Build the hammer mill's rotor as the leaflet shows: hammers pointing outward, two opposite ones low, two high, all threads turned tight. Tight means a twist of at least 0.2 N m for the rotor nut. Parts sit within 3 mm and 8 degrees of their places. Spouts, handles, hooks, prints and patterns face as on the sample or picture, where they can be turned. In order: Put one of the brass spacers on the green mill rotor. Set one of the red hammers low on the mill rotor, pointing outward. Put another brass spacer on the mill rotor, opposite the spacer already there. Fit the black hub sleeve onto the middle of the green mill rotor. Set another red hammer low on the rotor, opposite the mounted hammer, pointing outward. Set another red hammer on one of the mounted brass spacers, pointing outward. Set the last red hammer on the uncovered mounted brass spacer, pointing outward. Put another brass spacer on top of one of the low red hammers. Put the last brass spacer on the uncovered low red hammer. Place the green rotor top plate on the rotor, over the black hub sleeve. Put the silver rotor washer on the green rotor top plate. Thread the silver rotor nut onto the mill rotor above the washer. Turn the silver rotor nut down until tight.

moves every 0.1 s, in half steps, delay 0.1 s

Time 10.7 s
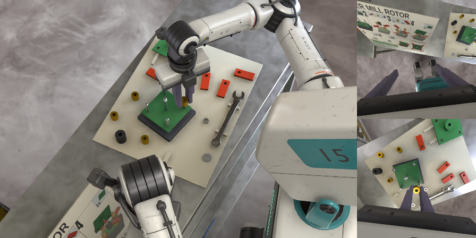C561 R494776423500600499591500541020e555731459 L481718315500600500524500597128e507669247

R499500512500506500500
R500500502500502500500
R500500500
hold
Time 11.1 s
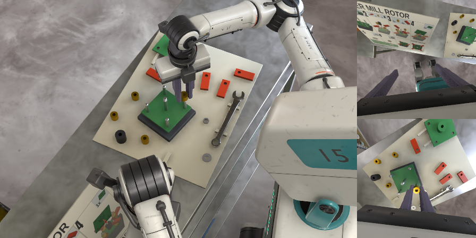C561 R494776425500600500593500536020e557731459 L481718315500600500524500597128e507669247

hold
hold
R500508498
R502516496
R502518498
